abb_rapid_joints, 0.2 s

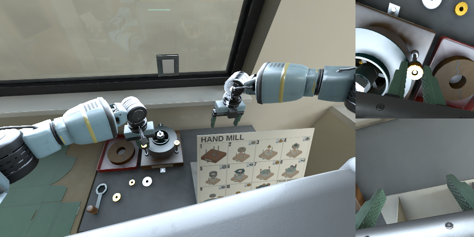R joints 110 48 -118 92 -84 70 -133, 490 -319 963, -1 -1 -100, -11 -99 1, 98. L joints 86 17 -92 81 78 -82 -115, 482 55 915, -1 0 -100, 1 100 0, 23. Torso joints 508. Base. Head -12 45. Camera 105 -17 1436, 69 -15 -71, -21 -98 0
T_ROB_R: MoveAbsJ [110.0,47.9,-118.5,91.5,-83.6,69.9,-132.7], vmax, fine, tool0;
T_ROB_R: g_MoveTo 98.3;
T_ROB_L: MoveAbsJ [85.9,16.7,-91.7,81.1,77.9,-82.5,-115.1], vmax, fine, tool0;
T_ROB_L: g_MoveTo 23.2;
Set_torso [507.8];
Set_base [0.0,0.0,0.0];
Set_head [-12.0,45.0];

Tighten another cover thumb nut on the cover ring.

T_ROB_R: MoveAbsJ [109.9,47.9,-118.5,91.4,-83.5,69.9,-132.8], vmax, fine, tool0;
T_ROB_L: MoveAbsJ [86.0,16.6,-91.7,80.8,77.9,-82.4,-116.2], vmax, fine, tool0;
T_ROB_L: g_MoveTo 14.0;
Set_base [-0.2,0.0,0.0];
Set_head [-11.9,45.0];
